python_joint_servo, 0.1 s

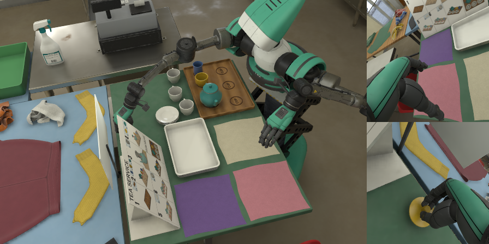R joints 109 18 -105 35 93 -49 18, 796 -198 42, -1 0 -100, 100 4 -1, 9, tips 15 32 124, 21 55 126, 4 57 125, -12 50 121, -28 52 110. L joints 98 103 -49 136 94 -81 35, 400 332 213, 0 1 -100, -100 0 0, 96, tips 15 12 123, 21 -106 124, 4 -106 125, -13 -107 122, -28 -104 102. Torso joints 145. Base. Camera 1144 910 1282, -35 -58 -73, -81 58 -7
right.servo_j([1.895, 0.308, -1.838, 0.611, 1.622, -0.861, 0.322])
right.gripper.move(0.009)
right.move_thumb(0.015, 0.032, 0.124)
right.move_index(0.021, 0.055, 0.126)
right.move_middle(0.004, 0.057, 0.125)
right.move_ring(-0.012, 0.050, 0.121)
right.move_little(-0.028, 0.052, 0.110)
left.servo_j([1.703, 1.800, -0.860, 2.368, 1.642, -1.421, 0.618])
left.gripper.move(0.096)
left.move_thumb(0.015, 0.012, 0.123)
left.move_index(0.021, -0.106, 0.124)
left.move_middle(0.004, -0.106, 0.125)
left.move_ring(-0.013, -0.107, 0.122)
left.move_little(-0.028, -0.104, 0.102)
torso.move(0.145)
base.move(0.000, 0.000, 0.000)

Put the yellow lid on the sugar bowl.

right.servo_j([1.939, 0.358, -1.832, 0.701, 1.603, -0.893, 0.352])
right.gripper.move(0.000)
right.move_thumb(0.017, 0.045, 0.120)
right.move_index(0.020, 0.047, 0.123)
right.move_middle(0.004, 0.052, 0.123)
right.move_little(-0.027, 0.052, 0.110)
